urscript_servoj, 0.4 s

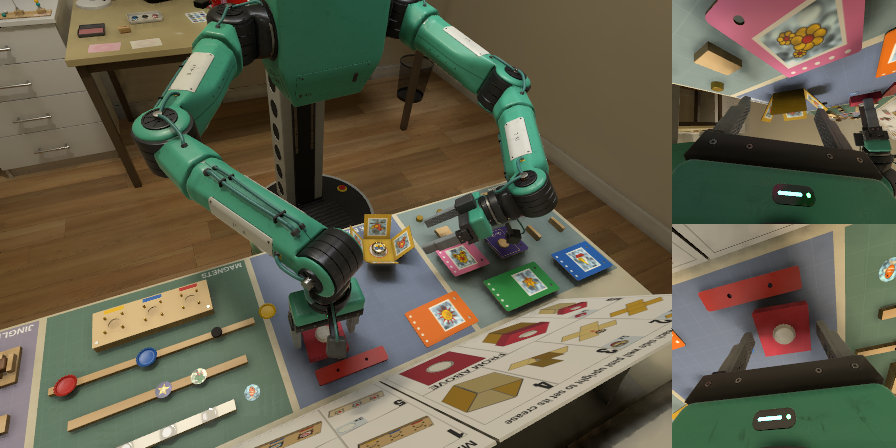R joints 84 37 -85 61 84 -89 34, 752 -350 29, 0 -1 -100, -19 -98 1, 88. L joints 79 12 -82 53 -53 82 -104, 672 -51 56, -41 -64 -65, 69 -68 24, 91. Torso joints 521. Base. Camera 995 -496 624, -57 36 -74, 49 87 5
servoj([1.4678, 0.6486, -1.4786, 1.0601, 1.4731, -1.5551, 0.5957]) # right
rq_move(51) # right
servoj([1.3827, 0.2017, -1.4286, 0.9269, -0.9224, 1.4363, -1.8141]) # left
rq_move(44) # left
set_torso([0.521])
set_base([0.000, 0.000, 0.0000])

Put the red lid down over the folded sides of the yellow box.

servoj([1.4555, 0.6483, -1.4805, 1.0603, 1.4622, -1.5403, 0.5968]) # right
rq_move(61) # right
servoj([1.3623, 0.2372, -1.4214, 0.9626, -0.8620, 1.3734, -1.5553]) # left
rq_move(0) # left
set_base([0.000, 0.000, 0.0001])
